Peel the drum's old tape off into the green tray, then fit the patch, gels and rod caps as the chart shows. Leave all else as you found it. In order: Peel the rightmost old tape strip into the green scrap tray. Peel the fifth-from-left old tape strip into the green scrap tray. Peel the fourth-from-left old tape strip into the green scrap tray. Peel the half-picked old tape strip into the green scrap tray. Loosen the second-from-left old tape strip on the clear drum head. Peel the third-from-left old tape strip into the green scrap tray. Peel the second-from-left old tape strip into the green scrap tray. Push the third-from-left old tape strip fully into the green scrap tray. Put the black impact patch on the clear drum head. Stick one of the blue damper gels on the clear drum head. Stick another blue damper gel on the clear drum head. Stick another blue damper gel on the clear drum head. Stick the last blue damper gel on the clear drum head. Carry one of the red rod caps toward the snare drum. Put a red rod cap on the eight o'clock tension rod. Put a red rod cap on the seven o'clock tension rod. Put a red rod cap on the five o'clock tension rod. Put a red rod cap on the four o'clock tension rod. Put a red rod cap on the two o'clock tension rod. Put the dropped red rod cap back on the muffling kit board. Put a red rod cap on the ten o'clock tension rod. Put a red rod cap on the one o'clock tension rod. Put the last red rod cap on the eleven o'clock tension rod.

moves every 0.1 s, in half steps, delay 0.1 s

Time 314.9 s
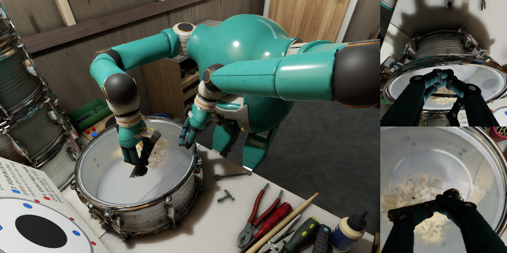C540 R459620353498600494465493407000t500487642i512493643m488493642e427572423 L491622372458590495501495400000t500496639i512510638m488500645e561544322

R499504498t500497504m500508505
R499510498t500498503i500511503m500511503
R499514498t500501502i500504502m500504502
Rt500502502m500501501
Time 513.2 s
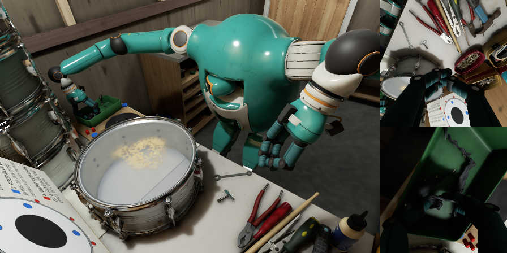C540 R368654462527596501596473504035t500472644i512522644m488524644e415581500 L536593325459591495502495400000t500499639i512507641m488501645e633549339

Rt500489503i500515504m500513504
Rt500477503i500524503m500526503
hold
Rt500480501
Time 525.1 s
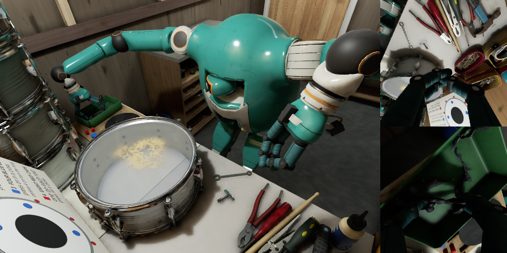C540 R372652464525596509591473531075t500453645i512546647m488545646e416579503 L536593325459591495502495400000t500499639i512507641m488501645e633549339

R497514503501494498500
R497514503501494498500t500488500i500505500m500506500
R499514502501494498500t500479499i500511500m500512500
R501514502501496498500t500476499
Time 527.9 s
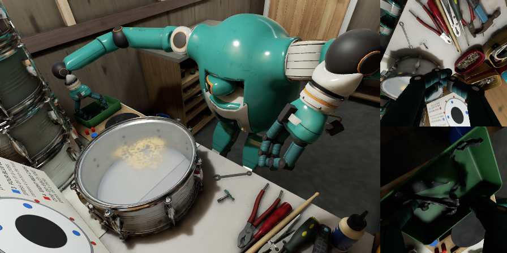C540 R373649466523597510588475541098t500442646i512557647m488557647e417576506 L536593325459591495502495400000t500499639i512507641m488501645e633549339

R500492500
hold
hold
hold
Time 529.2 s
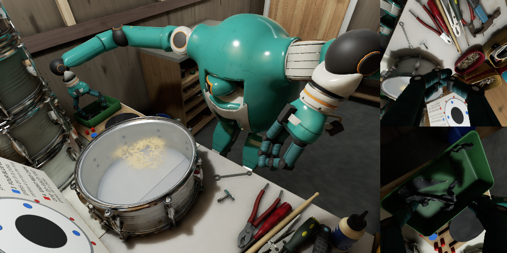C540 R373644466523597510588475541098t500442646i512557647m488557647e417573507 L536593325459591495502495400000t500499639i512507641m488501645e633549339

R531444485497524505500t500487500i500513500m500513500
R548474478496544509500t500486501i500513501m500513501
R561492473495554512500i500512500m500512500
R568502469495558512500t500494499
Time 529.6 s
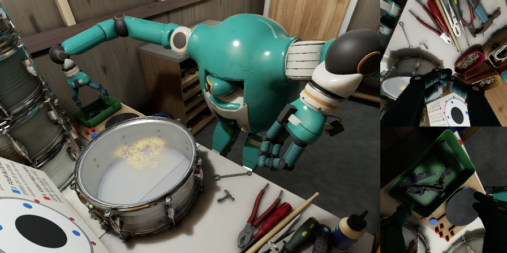C540 R381633462519598504596481520124t500429646i512570647m488570647e423558513 L536593325459591495502495400000t500499639i512507641m488501645e633549339

R570506466497560511500t500497499
R570506466499558511500
R570506468499558513500
R568506469499558513500e519466503
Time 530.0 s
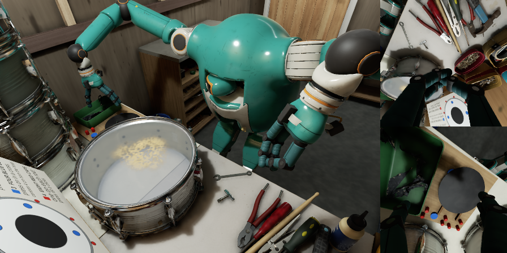C540 R394633456511599497598489482126t500425645i512574647m488574647e428547515 L536593325459591495502495400000t500499639i512507641m488501645e633549339

R562504470501552510500
R553504473502544508500
R538504481504534505500
R526504489501522504500
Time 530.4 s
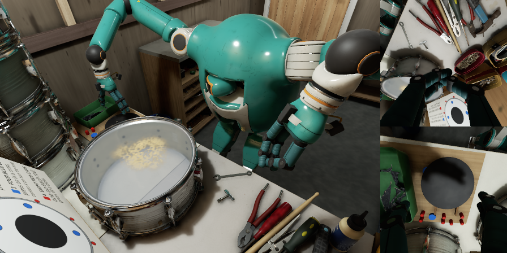C540 R408634449500600496584498447126t500425645i512574647m488574647e430543515 L536593325459591495502495400000t500499639i512507641m488501645e633549339

R513502494501510502500
R503500497500504500500
hold
hold
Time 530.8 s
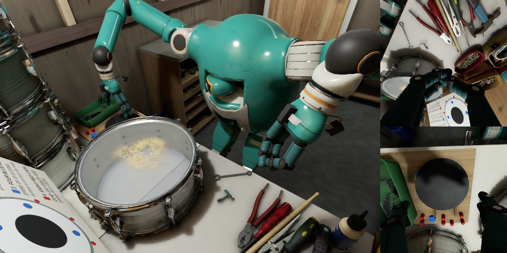C540 R411635447498600497578500438126t500425645i512574647m488574647e429544515 L536593325459591495502495400000t500499639i512507641m488501645e633549339

Ri500500499
Rt500496498i500504498m500504498
Rt500487492i500514492m500514492
Rt500478485i500523486m500523486
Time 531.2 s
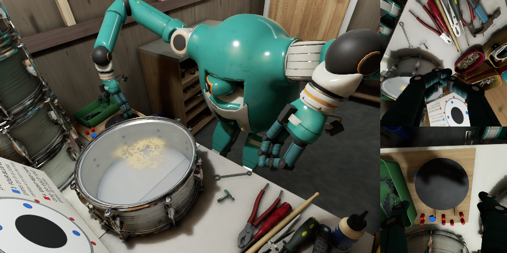C540 R411635447498600497578500438126t500423644i512576646m488576646e429544515 L536593325459591495502495400000t500499639i512507641m488501645e633549339

Rt500478483i500523484m500523484
Rt500485487i500516488m500516488
hold
Ri500504497
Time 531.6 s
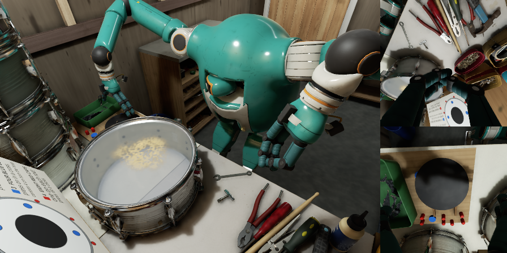C540 R411635447498600497578500438126t500400627i512600630m488600630e429544515 L536593325459591495502495400000t500499639i512507641m488501645e633549339

hold
hold
R501508502500504500500
R501520504500510500500
R502536506501520498500
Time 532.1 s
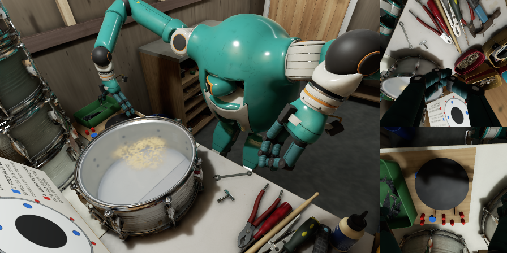C540 R411636448498600497577499436126t500398625i512603628m488601629e429545515 L536593325459591495502495400000t500499639i512507641m488501645e633549339

R500548506501524498500
R500560506500518500500
R501566504500510500500
R501556502
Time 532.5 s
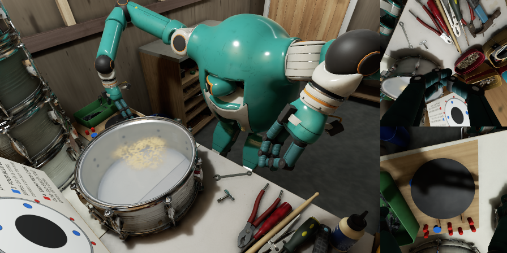C540 R411645449499600497568499426126t500398625i512603628m488601629e426551515 L536593325459591495502495400000t500499639i512507641m488501645e633549339

R498540501
R500528500
R501522502
R501520502
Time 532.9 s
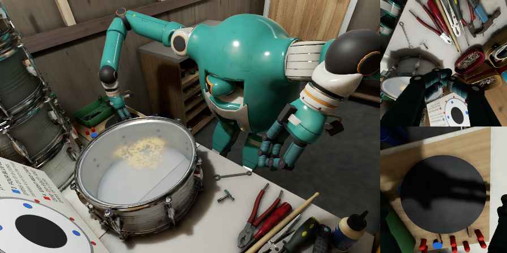C540 R411655449499600498566499425126t500398625i512603628m488601629e423560515 L536593325459591495502495400000t500499639i512507641m488501645e633549339

R500518500
R500510500
R500504500
hold
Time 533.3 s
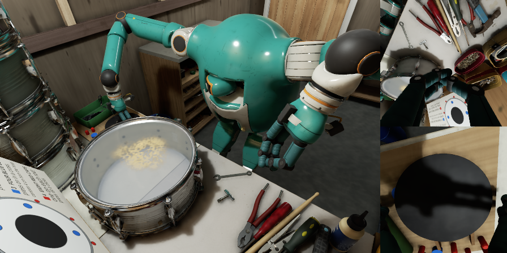C540 R411659449499600498567499425126t500398625i512603628m488601629e422563515 L536593325459591495502495400000t500499639i512507641m488501645e633549339

hold
Rt500504504i500495503m500495503
Rt500512511i500486509m500487509
Rt500512510m500487508
Rt500501501i500499501m500499501
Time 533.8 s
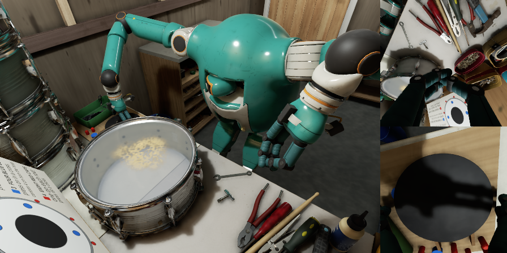C540 R411659449499600498567499425126t500402629i512597632m488596633e422563515 L536593325459591495502495400000t500499639i512507641m488501645e633549339

Rt500503502i500498501m500497501
Rt500508504i500494503m500493503
Rt500512507i500491505m500490505
hold
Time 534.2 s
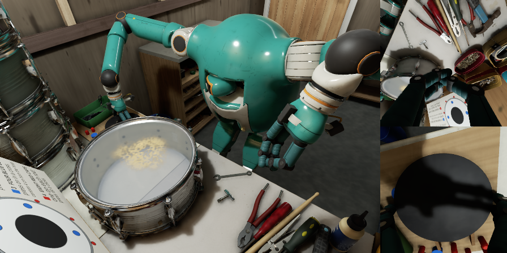C540 R411659449499600498567499425126t500408634i512591636m488591636e422563515 L536593325459591495502495400000t500499639i512507641m488501645e633549339

Rt500512507i500491505m500490506
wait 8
R500490500
R500478500
R500470500
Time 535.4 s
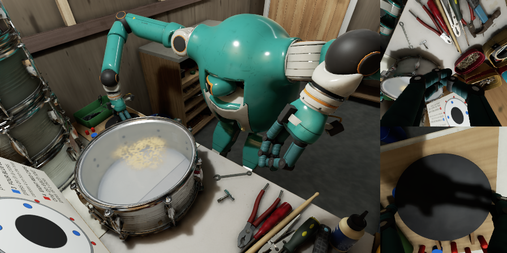C540 R411658449499600498567499425126t500408634i512590636m488590636e423562515 L536593325459591495502495400000t500499639i512507641m488501645e633549339

R500464500
R498450501
R497434503
R497414505
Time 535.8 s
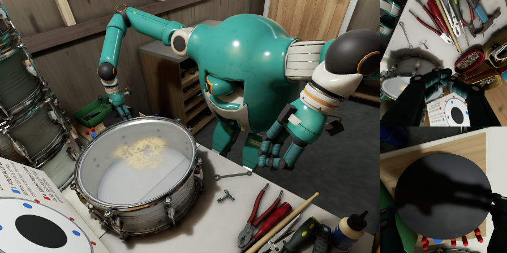C540 R411649449499600498567499425126t500408634i512590636m488590636e425554515 L536593325459591495502495400000t500499639i512507641m488501645e633549339

R496398507
R496390507
R499392502
R509404479e521480507
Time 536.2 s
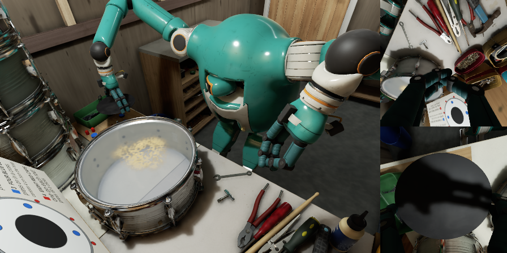C540 R410628451498600498566499425126t500408635i512590637m488590636e434535515 L536593325459591495502495400000t500499639i512507641m488501645e633549339

R521422455
R524458450
R523486454
R520500459501500498500
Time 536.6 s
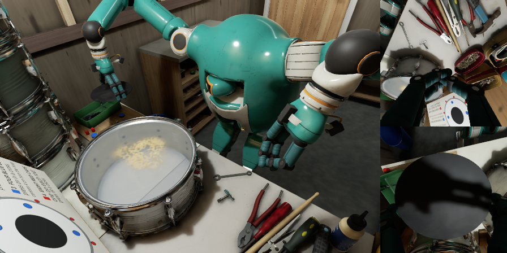C540 R413611443498600498566499425126t500408635i512590637m488590636e434536515 L536593325459591495502495400000t500499639i512507641m488501645e633549339

R519502462e426642481
R519502457e438628457
R530500436500500500500e443612422 Le502500499
R540504420e452586399
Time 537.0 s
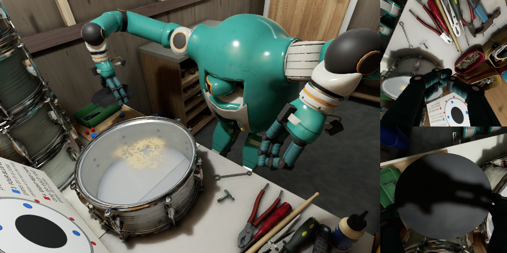C540 R418611434499600498566499425126t500409635i512590637m488590637e420562510 L536593326459591495502495400000t500499639i512507641m488501645e633549339

R545502409e463546390
R548502402501500498500t500510506m500490505e475512385
R549502399e484494388
R550500401e494480394
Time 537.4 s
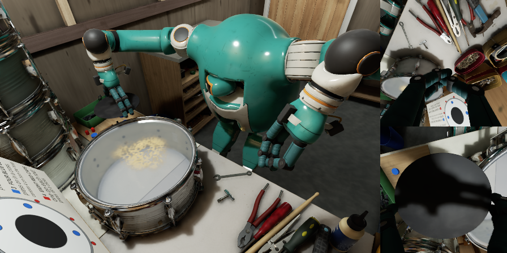C540 R427612414500600499567499425126t500409635i512590637m488590637e411574486 L536593325459591495502495400000t500499639i512507641m488501645e633549339

R550500401e502482394
R549500399499500498500e509484396
R550502401e517486396
R548500402e525496396
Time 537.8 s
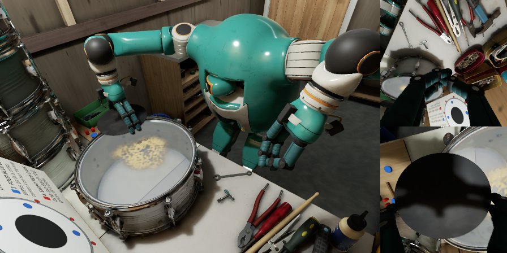C540 R438612393500600500567500425126t500408635i512589637m488589637e411570461 L536593325459591495502495400000t500499639i512507641m488501645e633549339

R547502406e531502402
R544502411499500498500e537500409
R534500428
R524500452
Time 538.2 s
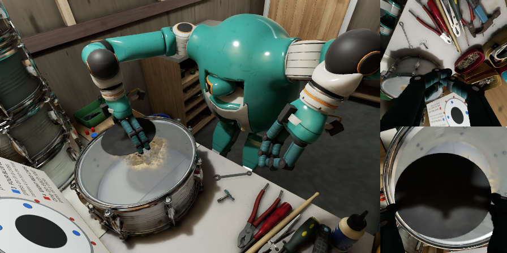C540 R448612372501600501567500425126t500408635i512589637m488589637e418569439 L536593325459591495502495400000t500499639i512507641m488501645e633549339

R512502476
R504500493
hold
hold
